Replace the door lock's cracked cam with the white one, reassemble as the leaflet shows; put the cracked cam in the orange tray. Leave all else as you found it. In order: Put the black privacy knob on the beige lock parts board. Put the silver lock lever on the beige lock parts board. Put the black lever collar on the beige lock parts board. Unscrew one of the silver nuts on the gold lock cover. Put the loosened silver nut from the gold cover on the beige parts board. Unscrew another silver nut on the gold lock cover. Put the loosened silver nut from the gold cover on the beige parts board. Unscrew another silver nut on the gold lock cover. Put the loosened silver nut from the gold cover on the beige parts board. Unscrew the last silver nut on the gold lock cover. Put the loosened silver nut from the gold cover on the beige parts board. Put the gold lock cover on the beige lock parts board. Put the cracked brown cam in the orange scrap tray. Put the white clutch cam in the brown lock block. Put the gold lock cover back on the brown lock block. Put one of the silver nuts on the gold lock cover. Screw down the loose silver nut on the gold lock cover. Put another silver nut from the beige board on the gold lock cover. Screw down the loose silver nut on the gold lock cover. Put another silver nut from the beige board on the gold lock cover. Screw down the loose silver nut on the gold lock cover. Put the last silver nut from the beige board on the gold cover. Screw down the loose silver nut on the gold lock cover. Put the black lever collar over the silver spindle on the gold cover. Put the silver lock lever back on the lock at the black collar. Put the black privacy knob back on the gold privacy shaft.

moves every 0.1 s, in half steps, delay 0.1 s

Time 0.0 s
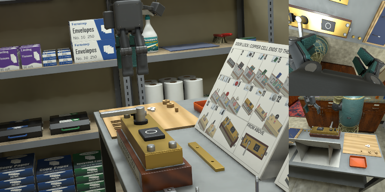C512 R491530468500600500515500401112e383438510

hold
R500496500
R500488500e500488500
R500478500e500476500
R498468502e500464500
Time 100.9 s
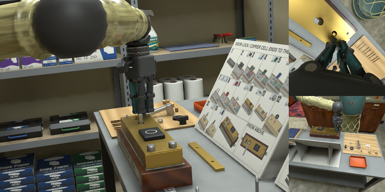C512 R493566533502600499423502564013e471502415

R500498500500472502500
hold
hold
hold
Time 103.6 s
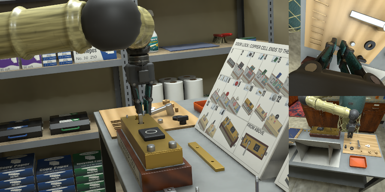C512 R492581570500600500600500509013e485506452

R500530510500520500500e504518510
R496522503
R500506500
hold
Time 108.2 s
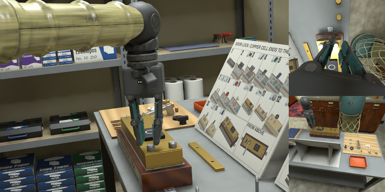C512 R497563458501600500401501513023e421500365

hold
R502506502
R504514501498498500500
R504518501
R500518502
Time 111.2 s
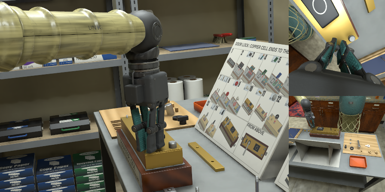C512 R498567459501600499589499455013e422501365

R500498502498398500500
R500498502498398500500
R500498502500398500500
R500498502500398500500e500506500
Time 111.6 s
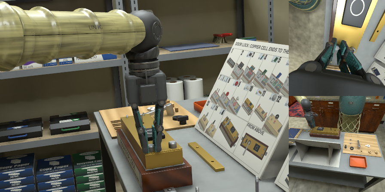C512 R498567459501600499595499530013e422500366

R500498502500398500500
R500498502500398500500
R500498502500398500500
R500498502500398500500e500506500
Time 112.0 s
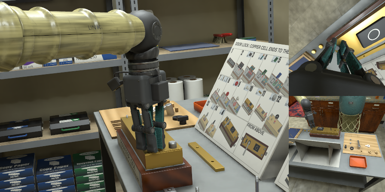C512 R498567459501600499549500587013e422501365

R500498502498398500500
R500498502498398500500
R500498502500398502500
R500498502500418502500e502502502
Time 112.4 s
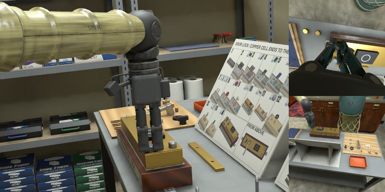C512 R498567459501600499467501594013e422501365

R500498502500458500500
R500498502500488500514
R500498502500502500506
R500498502500524498500
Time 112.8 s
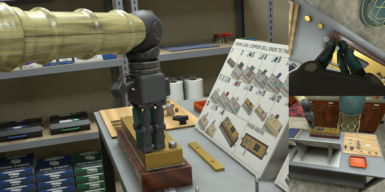C512 R498567459501600499457501590019e422501366

R498500500500562498500
R498500500500590500500e500502500
R500500500500600500500
R500500502500602500500
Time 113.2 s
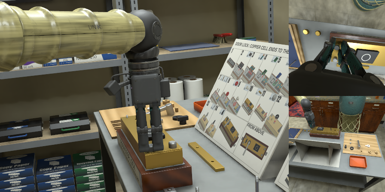C512 R498567458501600499524501597019e422501366

R500498502500602500500e502502502
R498498502500602498500
R498500500500602498500
R500500500500602500500
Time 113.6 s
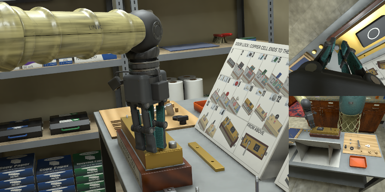C512 R498567459501600499579500561019e422501366

R500500502500600500500e500506498
R500498502500600500500
R498500500500602500500
R500498502500602498500
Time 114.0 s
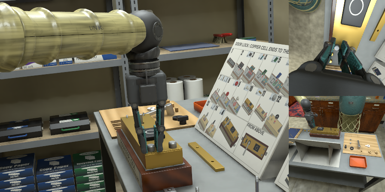C512 R498567458501600499598499481019e422501366

R498498502500602498500e498502498
R498498502500602500500
R500500500500602500500
R500498502500602500500e500504498
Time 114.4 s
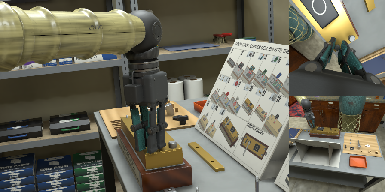C512 R498567459501600499557499418019e422501366

R498500502500602500500
R498500500500600498500
R500498500500602498500
R500498502500602500500e502502502
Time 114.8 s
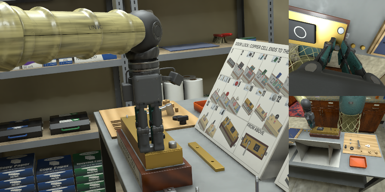C512 R498567459501600499485499401019e422501366

R500500502500600500500
R500500500500600500500
R500498500502602498500
R498498502500602498500e500504500
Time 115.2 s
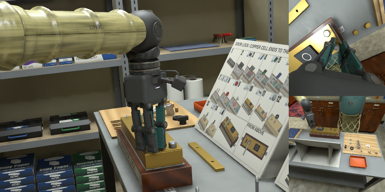C512 R498567458501600499427500432019e422500366

R498500502500602500500
R500500502500600500500
R500498500500598500500
R498498500500568500500e500504500
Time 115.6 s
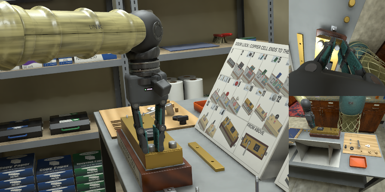C512 R498567459501600499400501500019e423500366

R498500502500528500481
hold
hold
hold
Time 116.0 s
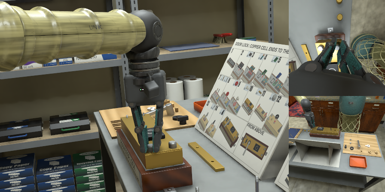C512 R498567459501600499401501512014e422501366

R500500502500496498500
R500500502500464500500
R500500502500426500500
R500500502500404500500
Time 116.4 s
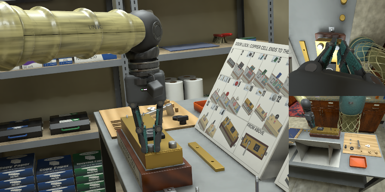C512 R498567459501600499401501485014e422500366

R500498502500398500500e500504500
R500498502500398500500
R500498502500398500500
R500500502500398500500e500504500
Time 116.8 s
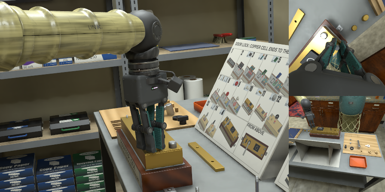C512 R498567459501600499439500421014e422500365

R500500502498398500500
R500500502498398500500
R500500502500398502500
R500500502500398502500e502504502
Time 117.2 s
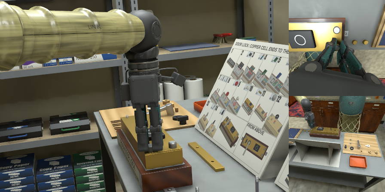C512 R498567459501600499511499401013e422500365

R500500502500398500500
R500500502500398500500
R500500502500400500500e500500500
R500500502500398500500
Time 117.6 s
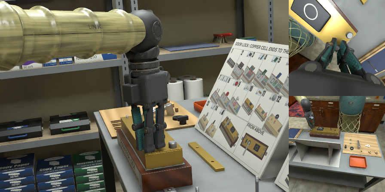C512 R498567459501600499577499436013e422501365

R500500502500398500500e500502500
R500500502500398500500
R500500502500398500500e502504502
R500500502500398500500
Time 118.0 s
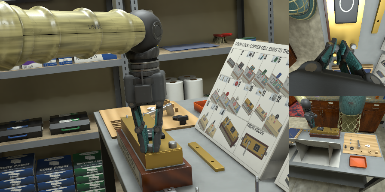C512 R498567459501600499600499507013e422501365

R500500502500398500500
R500500502500398500500e500506500
R500500502500398500500
R500500502500398500500
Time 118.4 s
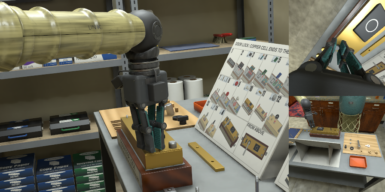C512 R498567459501600499567500574013e422501365

R500500502500398500500
R500500502500398500500e500504500
R500500502498398500500
R500500502498398500500
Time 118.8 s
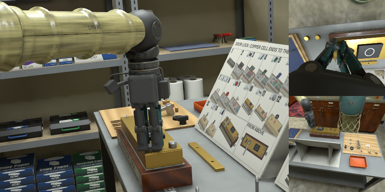C512 R498567459501600499497501600013e422501365

R500500502500412500500
R500500502500450500500
hold
R500500502500498500500
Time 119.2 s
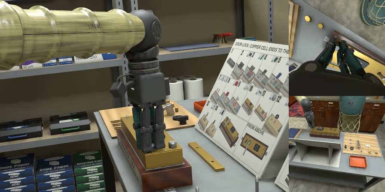C512 R498567459501600499457501590013e422500365

hold
R500500502500502500514
R500500502500504500506
R500500502500518500500e502508502
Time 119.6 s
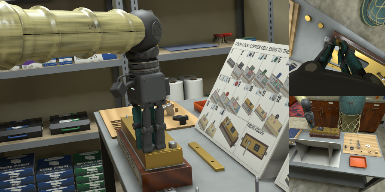C512 R498567459501600499459501591021e422500366

R500498500500554500500
R498498500500586500500
R498500500500600500500e500502500
R498500502500600500500
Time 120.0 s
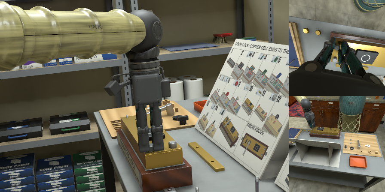C512 R498567459501600499521501598020e422501366

R500500502500602498500
R500498502500602498500e500498500
R500498502500602500500
R500500500500600500500e497504496
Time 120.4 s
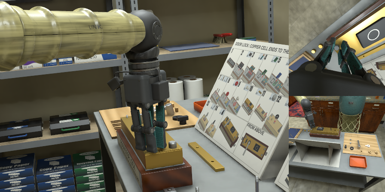C512 R498567459501600499582500557020e422501366

R500500500500600498500
R498500500500600498500
R498498502500602500500e500498500
R498498502500602500500
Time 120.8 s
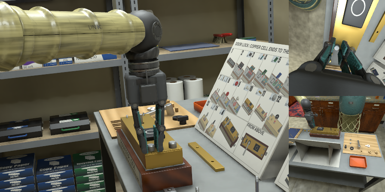C512 R498567459501600499600499494020e422501366

R500498502500602500500e502504502
R500498502500602500500
R500500500500602500500
R500500502500602498500e497504496
